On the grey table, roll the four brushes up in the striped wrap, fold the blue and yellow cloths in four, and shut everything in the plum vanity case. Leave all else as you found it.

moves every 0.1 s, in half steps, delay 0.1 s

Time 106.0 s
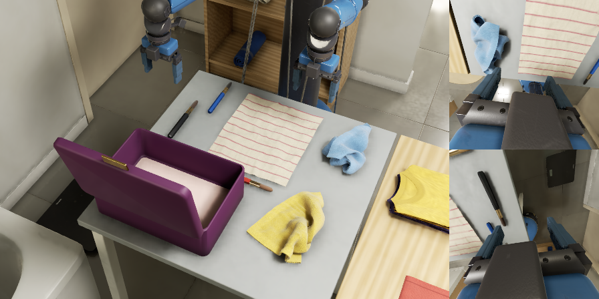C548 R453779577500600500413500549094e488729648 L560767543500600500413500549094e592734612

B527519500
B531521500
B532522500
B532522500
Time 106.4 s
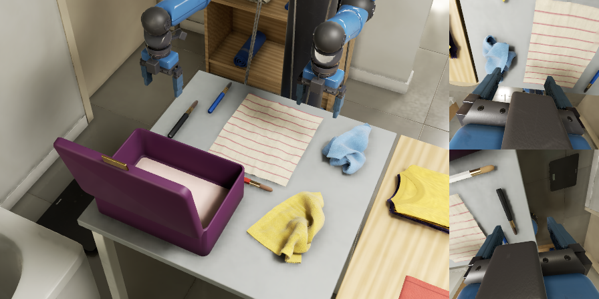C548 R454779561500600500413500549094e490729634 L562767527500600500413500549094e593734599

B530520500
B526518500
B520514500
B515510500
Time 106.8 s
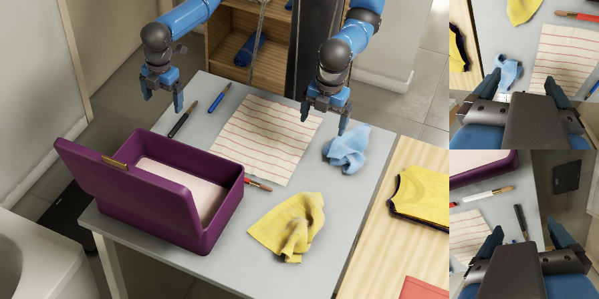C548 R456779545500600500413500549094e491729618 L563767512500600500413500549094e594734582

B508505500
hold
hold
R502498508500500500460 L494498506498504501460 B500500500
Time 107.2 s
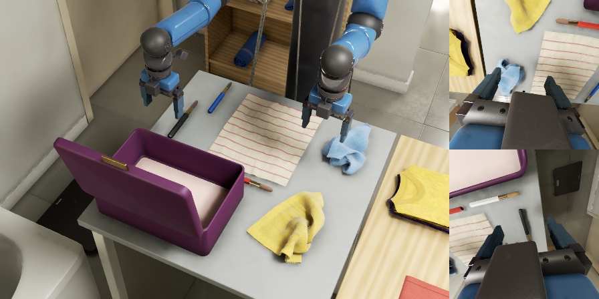C548 R456779542500600500413500549094e491729613 L563767508500600500413500549094e594734577

R504502507500500500460 L488504500498510501460
R506506506500500500460 L479510496497518499460
R509508509 L471512493497526499460
R511506515500498500460 L466512496496530500460
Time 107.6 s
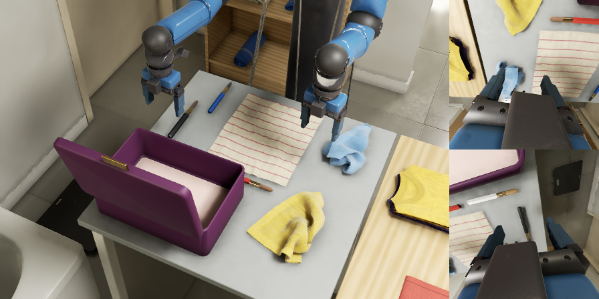C548 R457780544500600500413500549083e492729614 L560768508500600499419501558070e594734577

R510506517500498500460 L465512499494532501467
R510506517500498500471 L466512501493532499500
R510506517 L466512501495532498500
R512506516 L464512497496532500500
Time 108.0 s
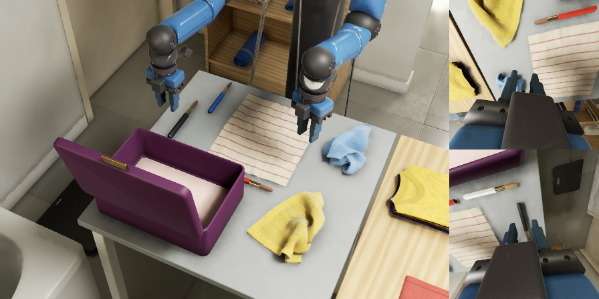C548 R459781547500600500412500548033e494731617 L552771508500600494435504576029e593733577

R511508515 L466512496496532500500
R511508515 L466514496496532500500
R511506515 L464514497494532501500
R509508516498498501500 L465512499494532501500
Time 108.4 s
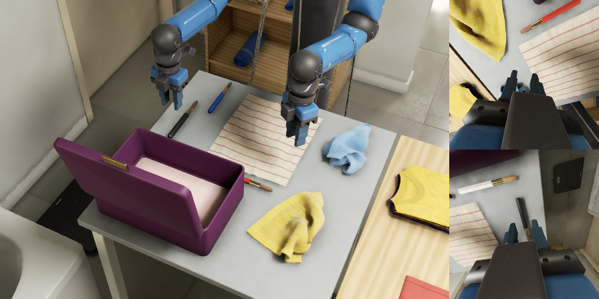C548 R462783551500600500412500548033e496732622 L543775507498600491459508591029e590733575

R509508516 L465512499496532500500
R511508515 L464514497496532500500
R511510515 L466516496496532500500
R508510514500498500500 L466518496496532500500
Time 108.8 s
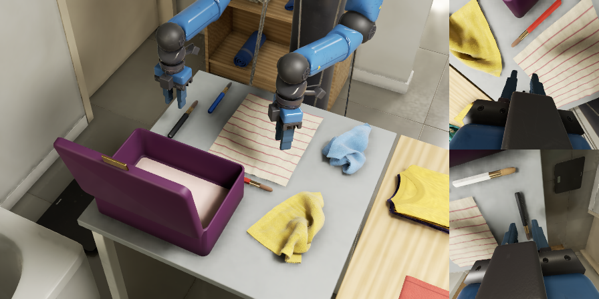C548 R464785554500600500412500547033e498733625 L536778506495599488480511597029e589733574

R507510512 L463518495494532501500
R510512513 L461520496493532499500
R509514511 L463522495495530498500
R506518510500498500500 L462526494495530498500
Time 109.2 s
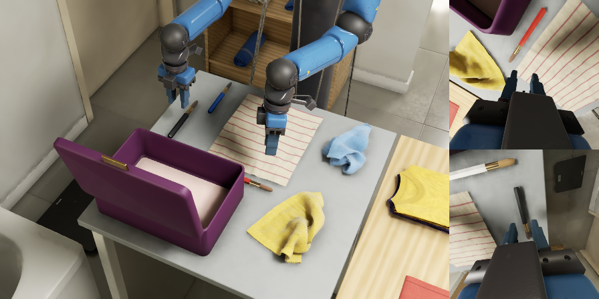C548 R465788557500600500411500546033e500733629 L528782505493599485504515599029e586732573

R505520509 L461530492495532498500
R506520506 L459532493494532497500
R506520506500498500500 L459532493494530497500
R504520507 L465530494495528498500
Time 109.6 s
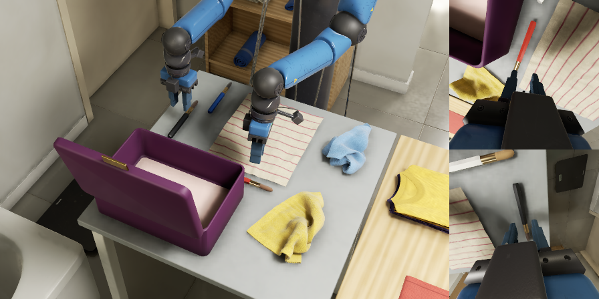C548 R467792558500600500411500545033e501734631 L519789503491598483528519594029e582731570

R503518505 L471526493495524498500
R504512503 L479518496496516497500
R503506501 L487510498499510498500
L496504500500506500500
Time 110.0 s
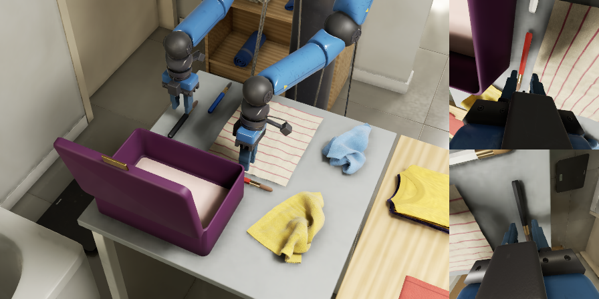C548 R467796559500600500411500545033e501734632 L513794502490598482543521588029e578729567

R500500500
hold
hold
R500506500 L499506498
R500514500 L498514497
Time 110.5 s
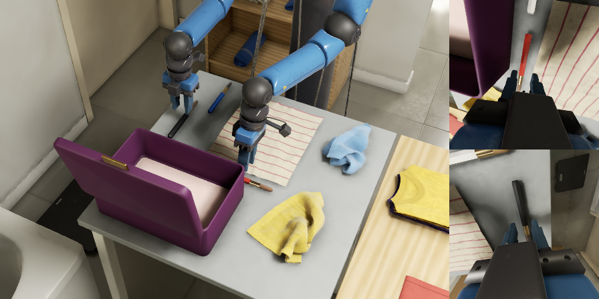C548 R467796559500600500411500545033e501734632 L513795502490598482544521587029e577729567

R500524500500498500500 L498526492
R500534500 L496536489
R502536499 L494536490
R502532499 L495532491
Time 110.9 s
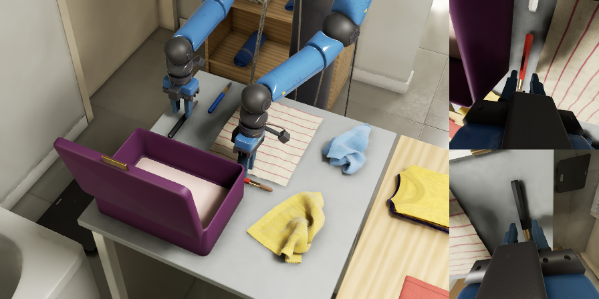C548 R467801559500600500410500544033e501734631 L512800501490598482544521587029e575728565

R500522500 L499522494
R500512500 L500512496
R500506500 L500506500
R500502500502500499500
